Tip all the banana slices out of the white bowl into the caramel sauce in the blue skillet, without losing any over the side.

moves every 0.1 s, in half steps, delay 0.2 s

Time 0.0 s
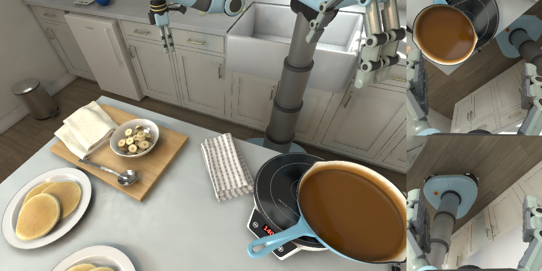C549 R452622488500600500467500594104e523592513 L551550331499600500467500594104e631496336

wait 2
L497502497499502501500
L494508492499506504500
L488514486499510507500
L482520481499512510500
L478526477497516511500
L472532474496518516500
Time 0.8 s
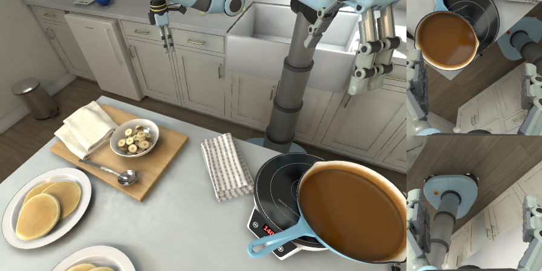C549 R452622488500600500467500594104e523592513 L549552329495600499472499596104e631499335

L467538471495522517500
L459544467492524520500e490578490
L455550466489526520500e487584493
L450554469488526522500e482604496
L445560470486528520500e480608503
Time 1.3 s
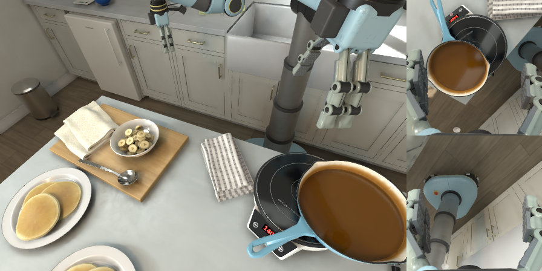C549 R452622488500600500467500594104e523592513 L541562322481598497490501600104e630515332

L440568473484530520500
L436570478481530520500
R501500501 L433576486479530519500
L428578495479530516500
L424580505478530515500
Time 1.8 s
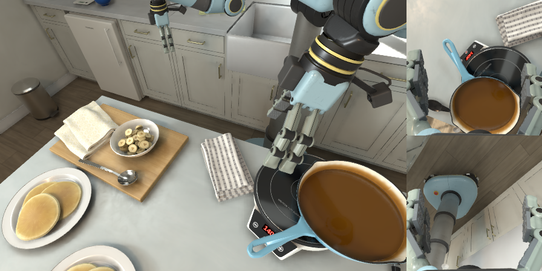C549 R452622488500600500467500594104e523592513 L526579314463592493515514598104e624543334

L421580516475530512500
L420578526473530511500
L419576536473530508500
L421576543470532502500
L422574550469534498500
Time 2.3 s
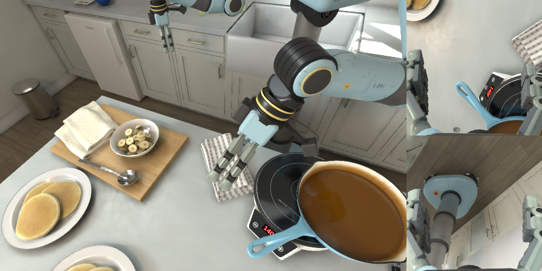C549 R452622488500600500467500594104e523592513 L506599317450586487538535585104e609573346

L425568559469534495500
L427560568469534492500
L428552576469536490500
L430544583471536489500
L434536587473536488500
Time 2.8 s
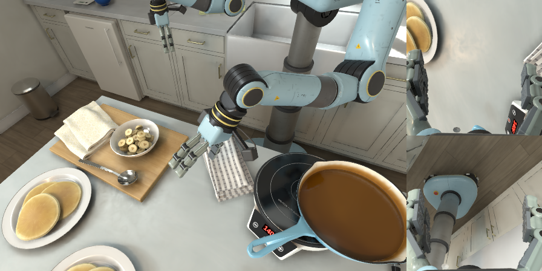C549 R452622488500600500467500594104e523592513 L486617331448583480562553558104e589591368

L439526588474534489500
L444518588477532489500
L451510583480530489500
L458504576481528491500
L465502566483524492500
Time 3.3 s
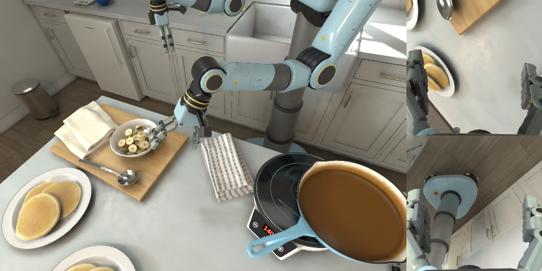C549 R452622488500600500467500594104e523592513 L470624353450584476580554524104e573596392

L472498556487520493500
L479498546491516495500
L484496534494512497500
L491498521496508499500
hold
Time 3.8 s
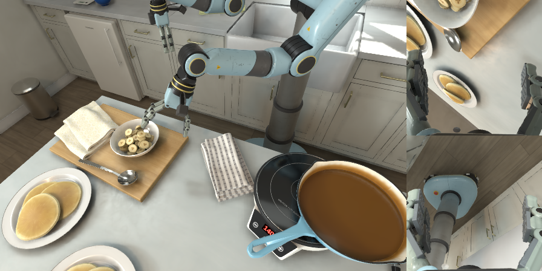C549 R452622488500600500467500594104e523592513 L462625367452584475586550502104e565595406

hold
hold
L497506506503502503460
L495514514506504508460
L489528523512508514460
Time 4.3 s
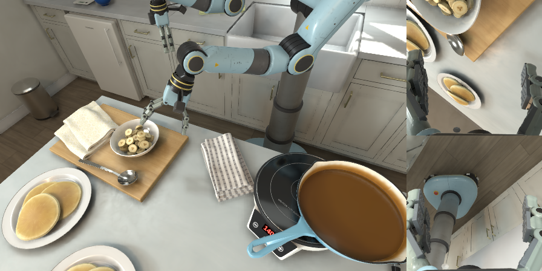C549 R452622488500600500467500594104e523592513 L461625369451584475587550499104e564594408

L487536529516512518460
L482544530519514521460
L480546530520514522464
L475554529519514521500
L471556522516512518500
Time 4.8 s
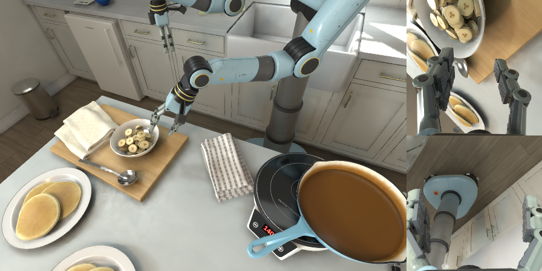C549 R452622488500600500467500594104e523592513 L458632375440579488580560498050e568597407

L471552514509506511500
L475544506
L479536505
L484528502
L489522500
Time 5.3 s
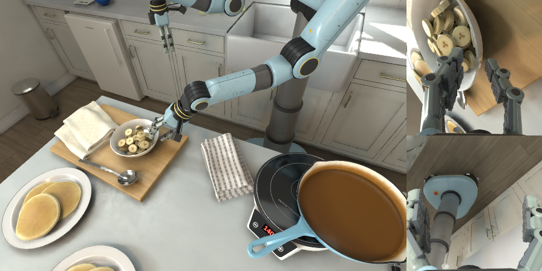C549 R452622488500600500467500594104e523592513 L450646380431572501572569499029e566595404

L492516500
hold
hold
hold
L500500500500500500472
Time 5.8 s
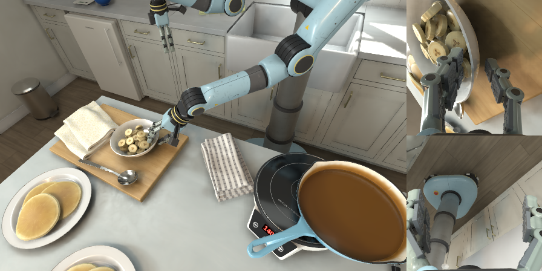C549 R452622488500600500467500594104e523592513 L447651380431572501572569499029e562592403

L500500500
hold
hold
hold
hold
hold
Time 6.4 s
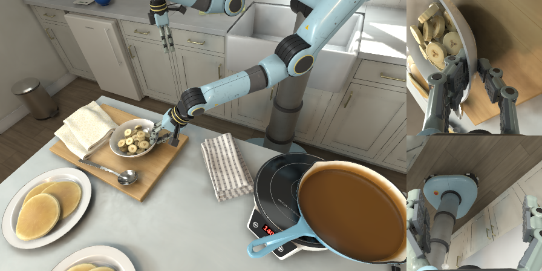C549 R452622488500600500467500594104e523592513 L447651380431572501572569499008e562592403

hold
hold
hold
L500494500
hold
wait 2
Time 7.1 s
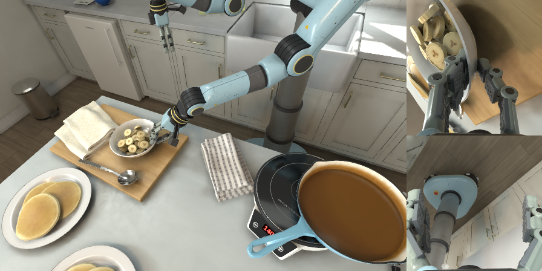C549 R452622488500600500467500594104e523592513 L447651380432573501573568499008e561592403

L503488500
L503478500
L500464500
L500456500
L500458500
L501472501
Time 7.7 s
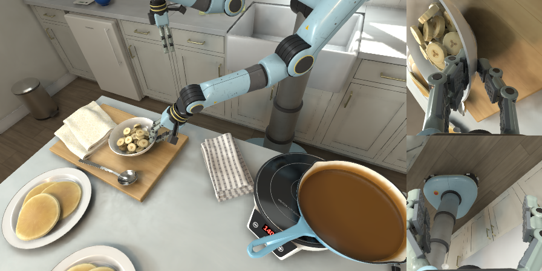C549 R452622488500600500467500594104e523592513 L447648380432573501573568499008e562593404

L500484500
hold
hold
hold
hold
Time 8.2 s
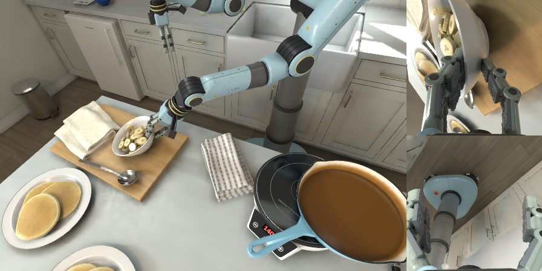C549 R452622488500600500467500594104e523592513 L447642380431573501573569499018e563593404

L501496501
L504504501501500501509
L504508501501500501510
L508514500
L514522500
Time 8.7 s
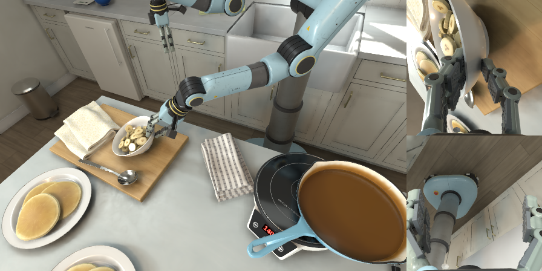C549 R452622488500600500467500594104e523592513 L448642380431572501572569499018e563594404

L514528500
L514528500500500500490
L511522500
L507516501
L504510501500500500509
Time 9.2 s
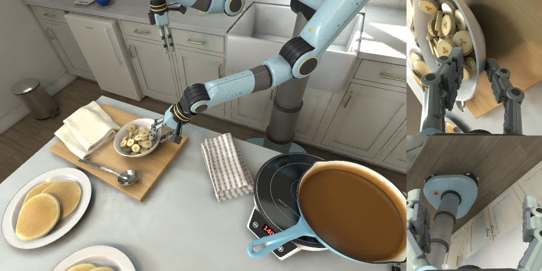C549 R452622488500600500467500594104e523592513 L450648379431572501572569499027e565595404

hold
hold
hold
hold
hold
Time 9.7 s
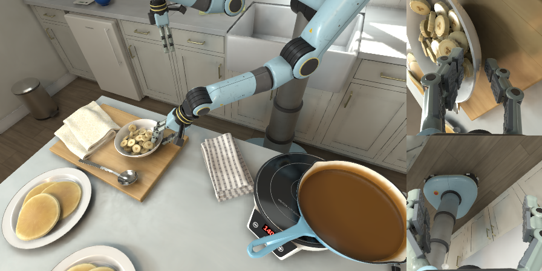C549 R452622488500600500467500594104e523592513 L451650379431572501572569499028e566595404

hold
hold
hold
L501500501
hold
hold
hold
L500500500500500500472
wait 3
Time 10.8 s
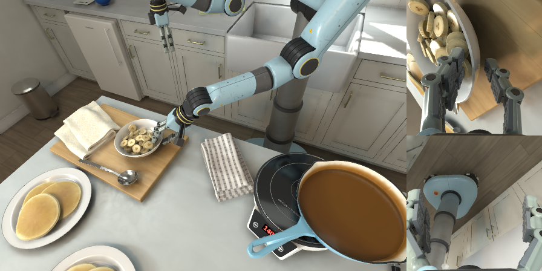C549 R452622488500600500467500594104e523592513 L451651380431572501572569499028e566595404

hold
hold
hold
hold
hold
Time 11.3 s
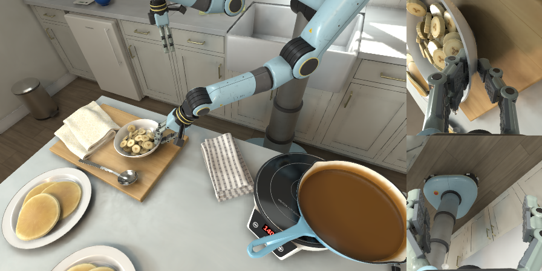C549 R452622488500600500467500594104e523592513 L451651380431573501573569499008e566595404

hold
L500494500
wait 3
L500486500
L500476500
L500464500
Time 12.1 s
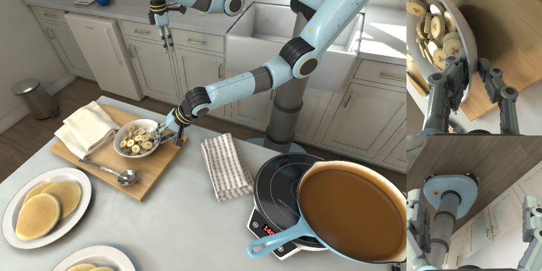C549 R452622488500600500467500594104e523592513 L451651379432573501573568499008e565595404

L504458501
L501460501
L501470501
L500482500
hold
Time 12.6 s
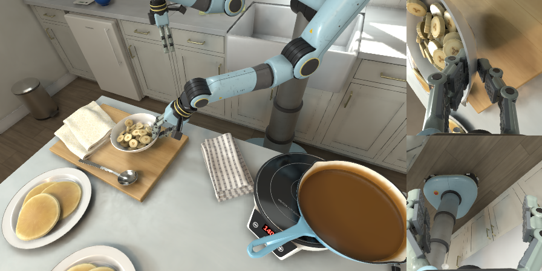C549 R452622488500600500467500594104e523592513 L451643380432573501573568499008e567596404

hold
L500496500499500504500
hold
L506490497500498506500
L511478488500492506500
L521462475499484504500
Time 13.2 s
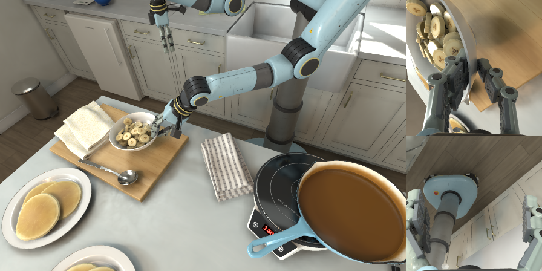C549 R452622488500600500467500594104e523592513 L451642379431573501573569499008e567596404

L531448461500474503500
L543444452500466503500
L551446446500462503500
L556452443499462501500
L561454442499460501500
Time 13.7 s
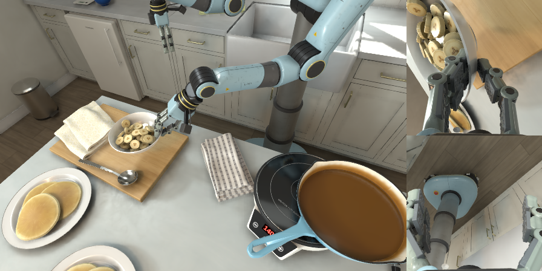C549 R452622488500600500467500594104e523592513 L456634373431572491571569509008e572599405

L565454443497460503500
L571458446499460504500
L575462447499460501500
L579466448499458501500
L581472453499458501500
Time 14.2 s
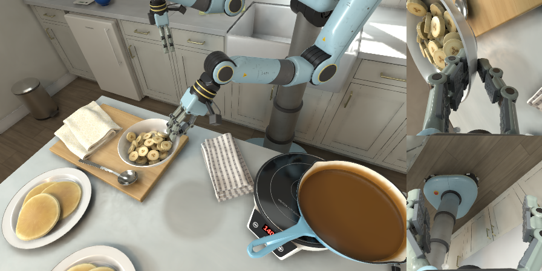C549 R452622488500600500467500594104e523592513 L473622358439572466562570536008e581602404

L582476454497460503500
L587480458497460500500
L591486459497458500500
L592490464497458500500
L595494466496460502500
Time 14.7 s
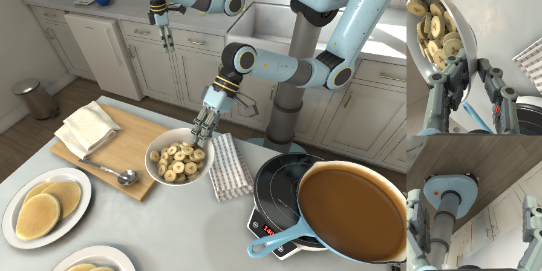C549 R452622488500600500467500594104e523592513 L494616346455572447546569556008e591604400

L597496470496460502500
L597498476497458500500
L593498480497458503500
L589500485499460507500
L582502489500462511500
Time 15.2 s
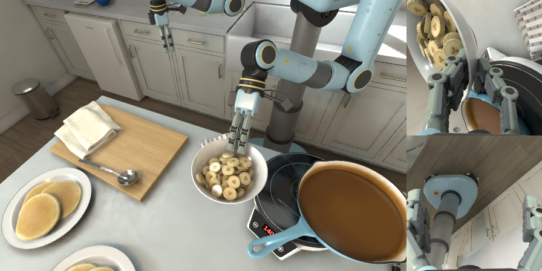C549 R452622488500600500467500594104e523592513 L517615338477573435522569569008e602605395

L575500494502462513500
L565498498503464514500
L555496503503468517500
L543496505503474514500
L530494503502480510500
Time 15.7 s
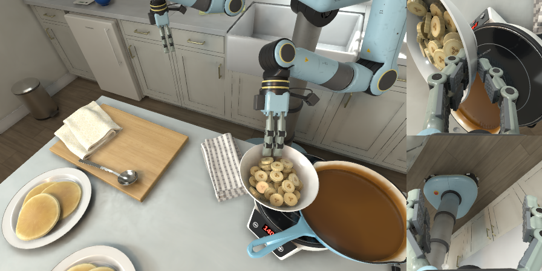C549 R452622488500600500467500594104e523592513 L535616336491574433494567574008e615603389

L518494501500488506500
hold
hold
hold
hold
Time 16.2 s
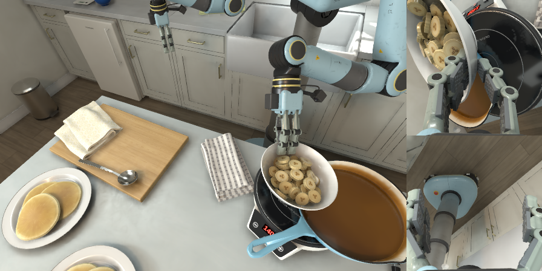C549 R452622488500600500467500594104e523592513 L543615337495576435475562574008e620601385

L501496501496500499500
hold
L503498500
hold
hold
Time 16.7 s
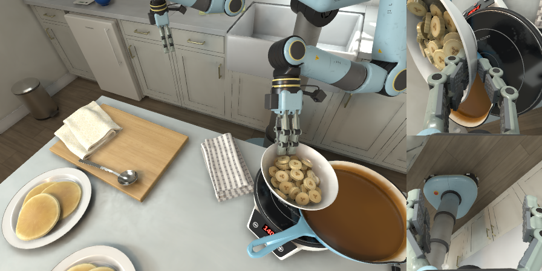C549 R452622488500600500467500594104e523592513 L543616337496576435475562574008e620601385

hold
L498492496497494506500
L495490487498490514500
L495486476498484523500
L495484470499480527500
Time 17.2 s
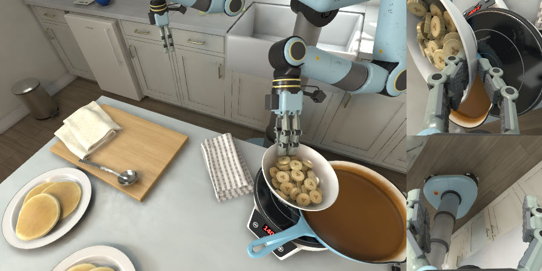C549 R452622488500600500467500594104e523592513 L543615336495576435471561573008e620601384

L498482468498478531500
L499482469497478533500
L503484470497478533500
L508484471495478531500
L511484474492480531500
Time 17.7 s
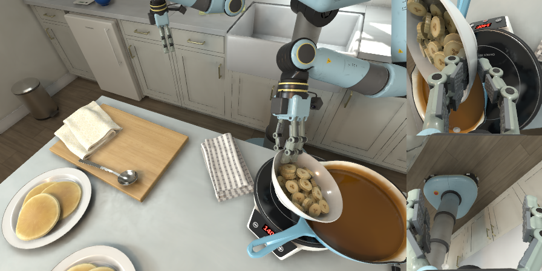C549 R452622488500600500467500594104e523592513 L542612329487575435444549567008e625594372

L511484477491482530500
L512484478492482529500
L512484481492484526500
L515486484492484523500
L515488487491484521500
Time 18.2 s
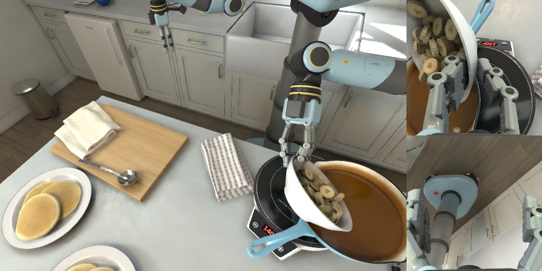C549 R452622488500600500467500594104e523592513 L544609322480568430422532553008e634583362

L517488488488486522500
L518490490488486522500
L520490491489486523500
L518488492491486521500
L518486492488486522500
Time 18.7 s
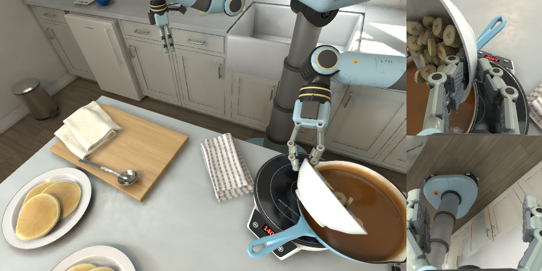C549 R452622488500600500467500594104e523592513 L548608319476559423410517541008e641577358

L520486494486486520500
L521488498486486520500
L521488498488486522500
L521490498486486520500
L520490499486486520500
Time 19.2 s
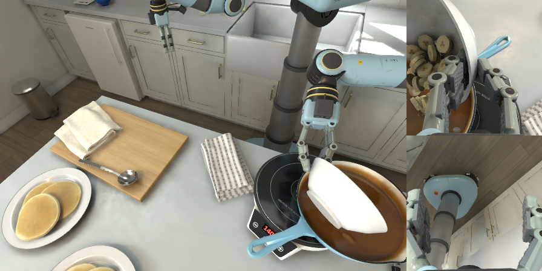C549 R452622488500600500467500594104e523592513 L552605317476547415404501528008e646575359

L520492502486486520500
L518490504485488522500
L518490504484488520500
L520490505482486522500
L521490506481486523500
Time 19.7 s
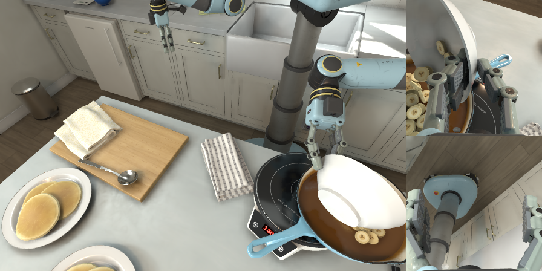C549 R452622488500600500467500594104e523592513 L557603317478533408403485518008e649579366

L521488509479486525500
L521488509477486525500
L522490512477484525500
L520490514477486525500
L519490515475486523500
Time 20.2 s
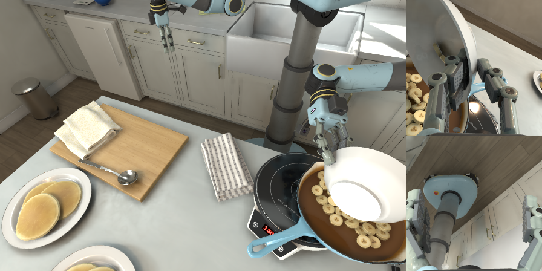C549 R452622488500600500467500594104e523592513 L562601318486512402406466509008e651587380

L517494517477486522500
L516496515478488520500
L512496514481492518500
L507498510486494512500
L506498506492496506500
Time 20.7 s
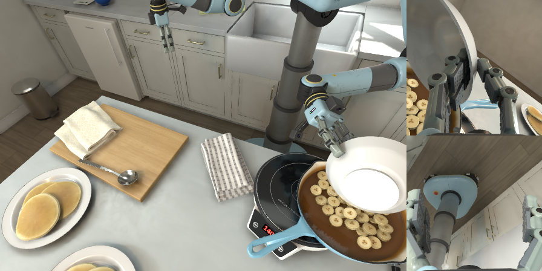C549 R452622488500600500467500594104e523592513 L567600322498491400414449506008e647595394

hold
L501498501
hold
hold
hold
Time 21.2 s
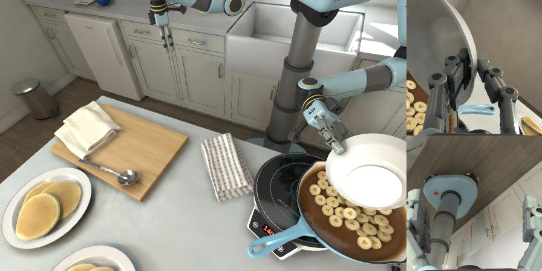C549 R452622488500600500467500594104e523592513 L568600323501487401416446507008e645597398

hold
hold
hold
hold
hold
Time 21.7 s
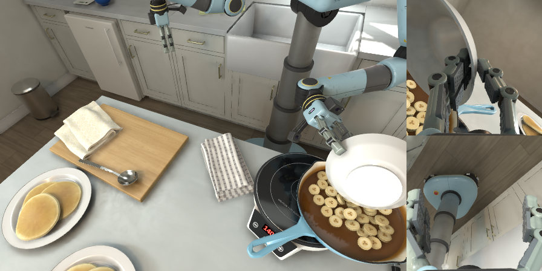C549 R452622488500600500467500594104e523592513 L568600323501487401416446507008e645597398

hold
hold
hold
hold
hold
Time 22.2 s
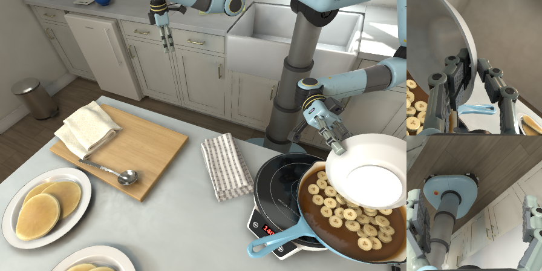C549 R452622488500600500467500594104e523592513 L568600323501487401416446507008e645597398

hold
hold
hold
hold
hold
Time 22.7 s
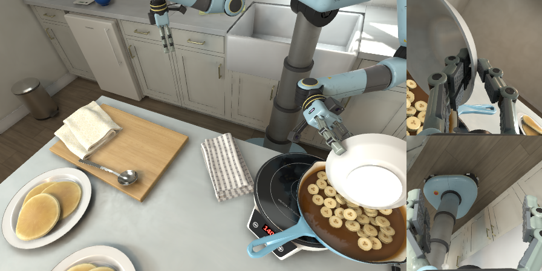C549 R452622488500600500467500594104e523592513 L568600323501487401416446507008e645597398

hold
hold
hold
hold
hold
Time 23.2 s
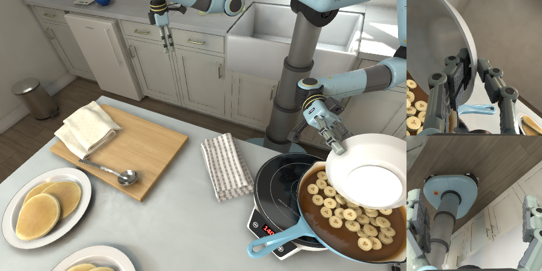C549 R452622488500600500467500594104e523592513 L568600323501487401416446507008e645597398

L499498499499500499500
L487498499498502493500
L473500496497506483500
L452502496495510473500
L436502495495514468500
